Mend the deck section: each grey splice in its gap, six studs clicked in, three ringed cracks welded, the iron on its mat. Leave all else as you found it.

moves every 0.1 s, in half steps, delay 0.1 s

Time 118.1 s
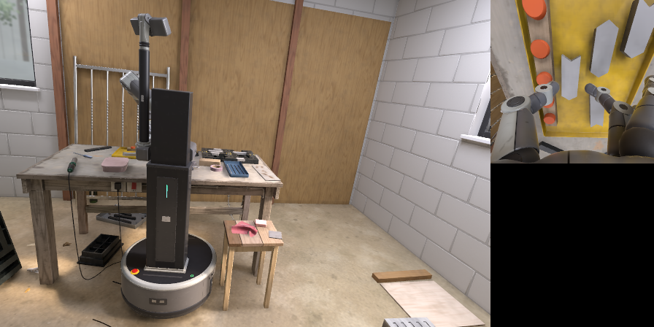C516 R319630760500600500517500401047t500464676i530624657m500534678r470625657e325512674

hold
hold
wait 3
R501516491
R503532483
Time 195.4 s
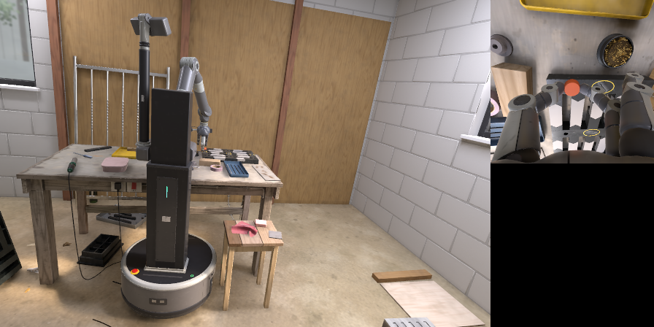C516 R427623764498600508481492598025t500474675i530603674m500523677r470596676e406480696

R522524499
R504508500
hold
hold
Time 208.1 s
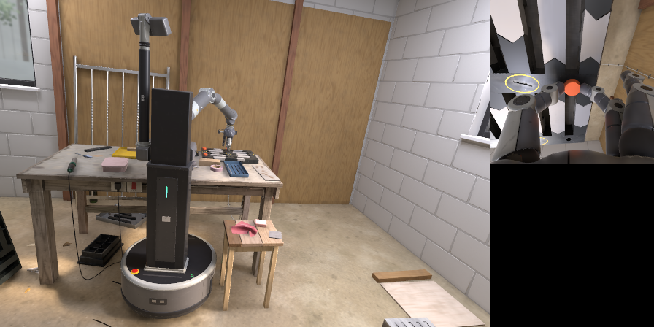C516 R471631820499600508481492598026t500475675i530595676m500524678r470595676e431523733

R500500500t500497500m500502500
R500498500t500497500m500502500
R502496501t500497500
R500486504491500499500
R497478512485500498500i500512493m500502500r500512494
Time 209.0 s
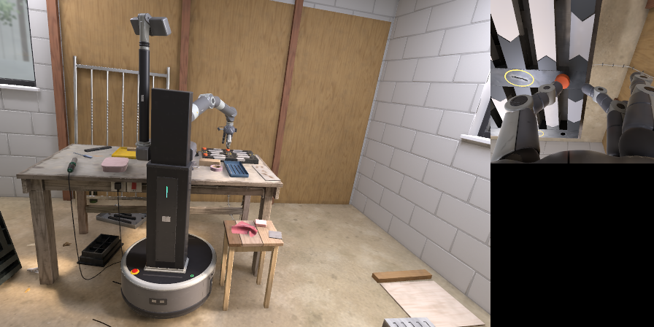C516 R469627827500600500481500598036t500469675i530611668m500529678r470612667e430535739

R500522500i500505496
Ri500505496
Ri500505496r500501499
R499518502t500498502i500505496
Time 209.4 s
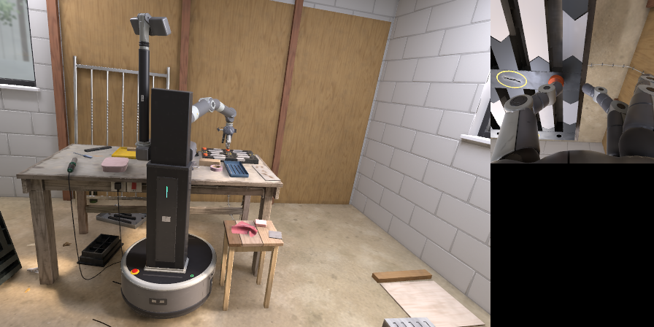C516 R469629828501600499482501598036t500470675i530619662m500529678r470624658e431540740

R499514502t500497502
R499498502r500502498
R494482499t500497502
R465480488t500497501
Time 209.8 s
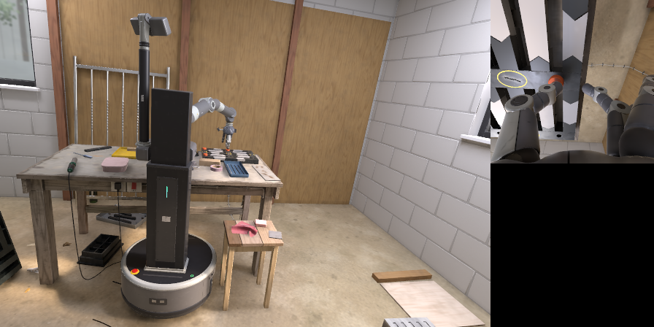C516 R469629828500600499481501598037t500469676i530623658m500529678r470622659e430540740

R435486476504500500500t500499500r500503497
R411496469t500501499i500501499
R400496465
R397496461500500500500r500504496
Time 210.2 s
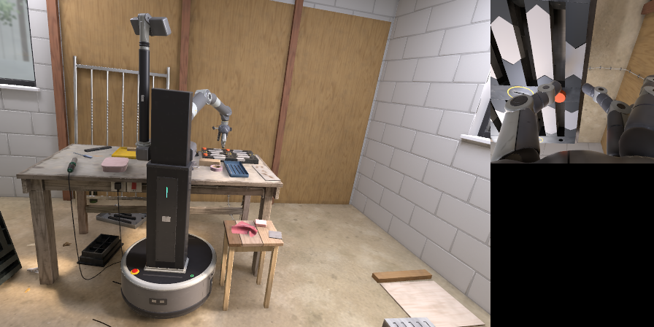C516 R456626824500600501481499598039t500467677i530624658m500529678r470622659e422524736

R397498461502500501500
R396498462e440450472
R396498462
R396498462500500500500
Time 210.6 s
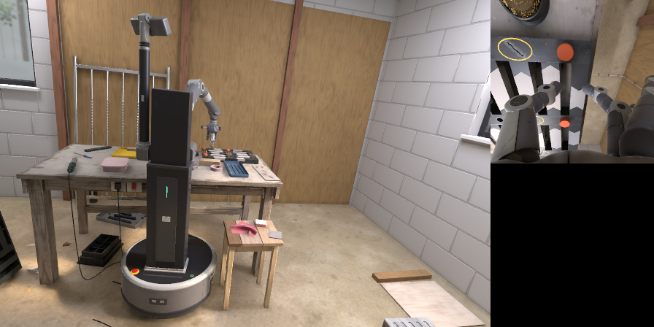C516 R433626816500600503482497598037t500468676i530625657m500529678r470622659e409510730

R399498462
R399498462
R396498462500498500500
R396498462
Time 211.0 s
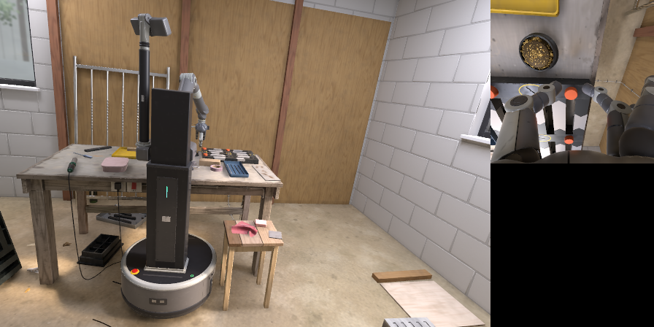C516 R410625808500600503482497598037t500468676i530625657m500529678r470622659e398502724

R396498462502500501500
R398498463
R396500462
R396500462
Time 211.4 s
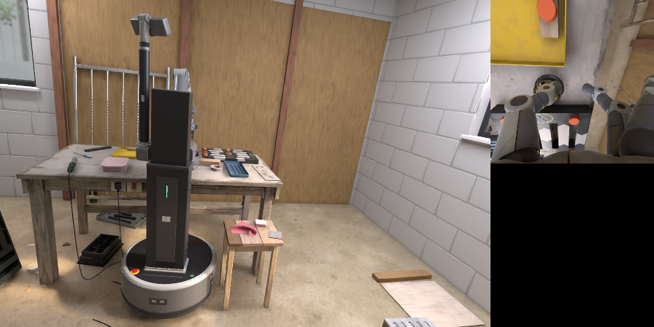C516 R387625800500600505481495598037t500468676i530625657m500529678r470622659e387497717

R397498461502500501500
R398496463
R399498462
R398500463
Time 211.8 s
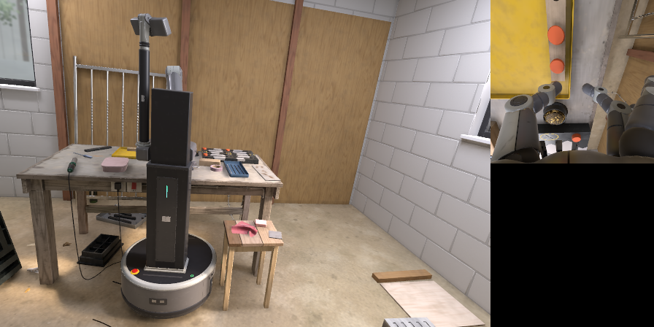C516 R364624792499600506482494598037t500468676i530625657m500529678r470622659e377494711

R396498462502500501500
R396498462
R398498463
R398500463502498501500e450506474
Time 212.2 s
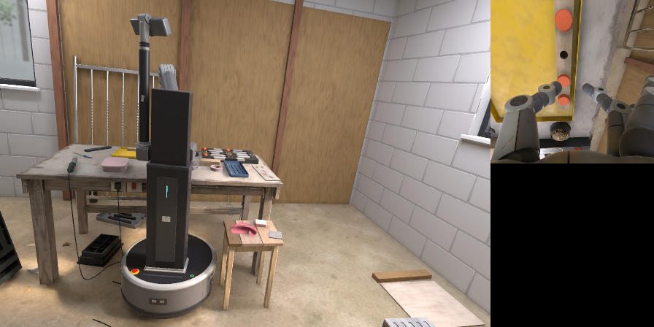C516 R341624783499600507482493598037t500468676i530625657m500529678r470622659e368494706

R401502463
R421518468502500501500
R450534481
R476528493
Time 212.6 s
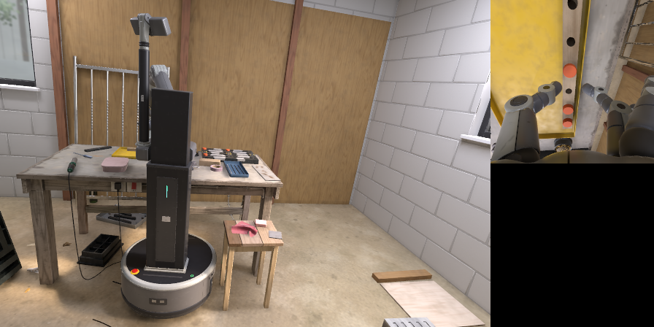C516 R320626776499600508481492598037t500468676i530625657m500529678r470622659e357496701

R494510499
hold
hold
hold
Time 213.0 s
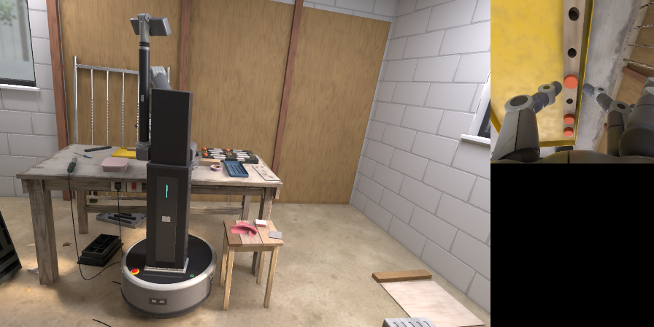C516 R317629775499600508481492598037t500468676i530625657m500529678r470622659e355498702

hold
R500500500
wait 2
R501516498
R503530499
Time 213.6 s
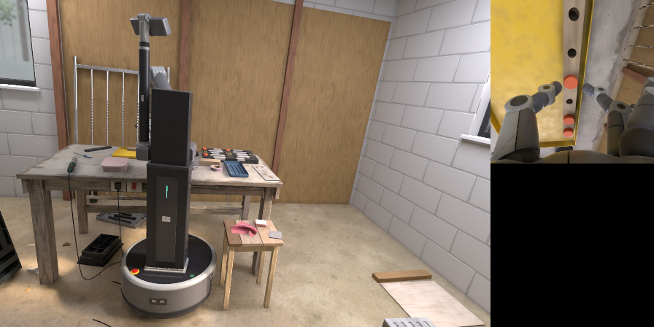C516 R317630775499600508481492598037t500468676i530625657m500529678r470622659e355498702

R502532501
R502522501t500504500m500496500r500503497
R500512500t500505500m500495500
R500504500t500505500m500495500
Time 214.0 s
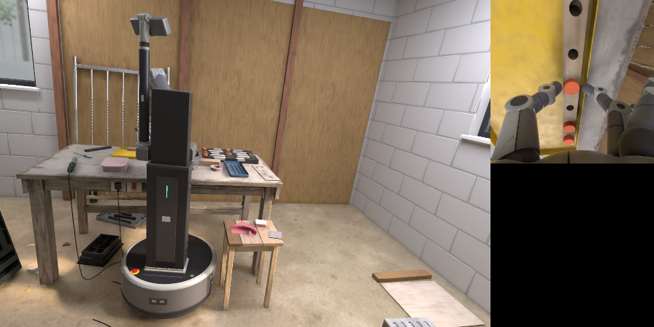C516 R318636775499600508481492598035t500470676i530625657m500528678r470622660e354501704

Rt500505500m500495500
Rt500503499i500499501m500495498r500503497
Rt500510496i500495504m500484494r500500499
Rt500517493i500493506m500474489r500496503
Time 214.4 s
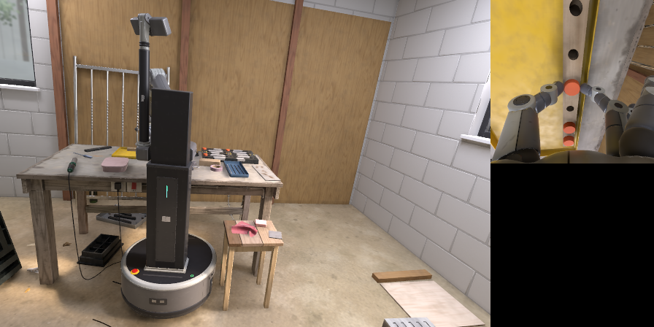C516 R318636775499600508481492598028t500473676i530624657m500524678r470621661e354501705

R500502500i500493506r500493505
R500512500t500518493i500492506m500473489r500494505
R502518501t500518494i500492506r500496503
R502506501i500492506r500499501
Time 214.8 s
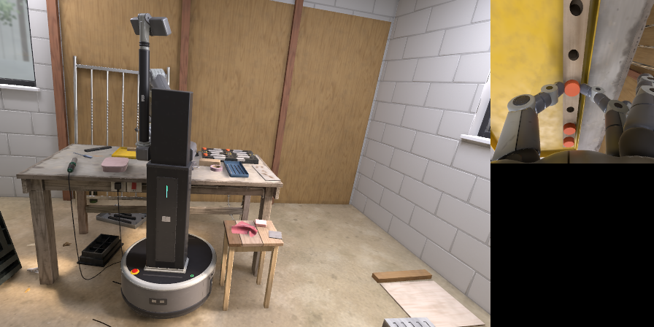C516 R318637775499600508481492598025t500475674i530616664m500523677r470610669e353502705

R502490501i500492505
R506460501i500492505r500498501
R519430500i500493504
R552434499i500492504
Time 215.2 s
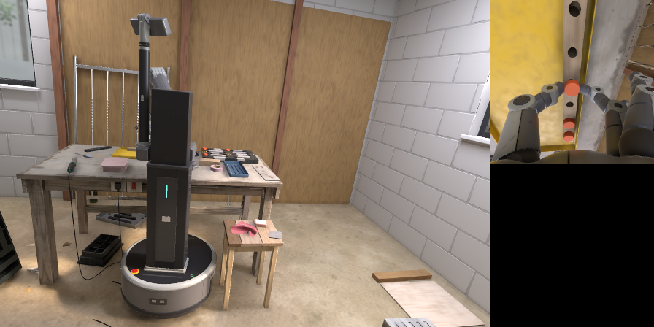C516 R319631775499600508481492598025t500475675i530606671m500523677r470607671e355500704

R584458500
R602482502i500494503
R606494499i500494503
R607498497
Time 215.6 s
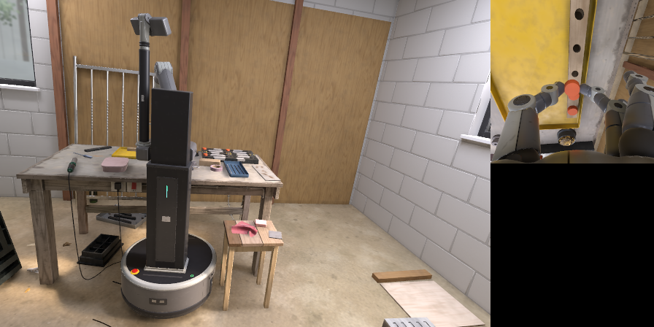C516 R337623775498600508481492598025t500475675i530599675m500523677r470603673e365490700

R608498500
R609500501
R608500500
R608498500
